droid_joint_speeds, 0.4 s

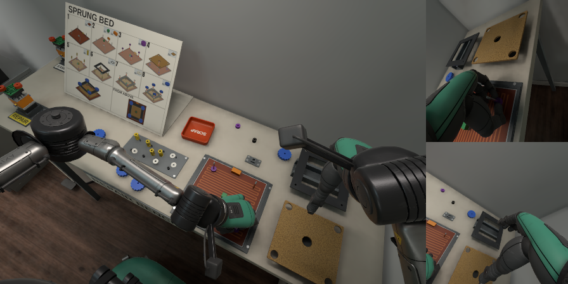R joints 76 56 -36 115 -115 103 -139, 494 -245 240, 0 0 -100, 100 0 0, 96, tips 15 -12 123, 21 106 124, 4 106 125, -13 107 122, -28 104 102. L joints 81 14 -88 107 46 -68 52, 402 -151 6, 1 0 -100, -70 71 -1, 4, tips 18 -33 106, 18 -59 108, 7 -45 64, -10 -42 58, -22 -41 53. Torso joints 253. Base. Camera 240 -152 603, 49 26 -83, 52 -85 4

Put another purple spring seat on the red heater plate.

[0.00, 0.00, 0.00, 0.00, 0.00, 0.00, 0.00, 0.00, 0.000, 0.000, 0.000, 0.000, 0.000, 0.000, 0.000, 0.000, 0.000, 0.000, 0.000, 0.000, 0.000, 0.000, 0.000, 0.00, 0.00, 0.00, 0.00, 0.00, 0.00, 0.00, 0.92, 0.000, 0.009, 0.001, -0.002, -0.015, 0.004, 0.000, 0.000, 0.000, 0.000, 0.000, 0.000, 0.000, 0.000, 0.000, 0.000, 0.000, 0.000, 0.000]
